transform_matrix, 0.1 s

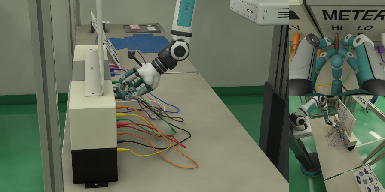R 638 219 174, 76 0 -65, -52 -59 -62, 21, tips 0 -24 147, 24 -7 146, 6 7 144, 13 -17 93, -9 -4 144. Base. Camera 755 1674 716, -12 -93 -35, -99 13 0
matrix: 0.376 -0.524 0.764 0.638 -0.810 -0.587 -0.004 0.219 0.450 -0.617 -0.645 0.174; gripper: 0.021; thumb: 0.000 -0.024 0.147; index: 0.024 -0.007 0.146; middle: 0.006 0.007 0.144; ring: 0.013 -0.017 0.093; little: -0.009 -0.004 0.144
base: 0.000 0.000 0.000

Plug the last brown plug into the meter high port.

matrix: 0.376 -0.524 0.765 0.638 -0.810 -0.587 -0.004 0.219 0.451 -0.618 -0.645 0.174; gripper: 0.016; thumb: 0.000 -0.025 0.147; index: 0.024 -0.008 0.146; middle: -0.002 -0.003 0.137; ring: 0.013 -0.017 0.094; little: 0.001 0.001 0.138
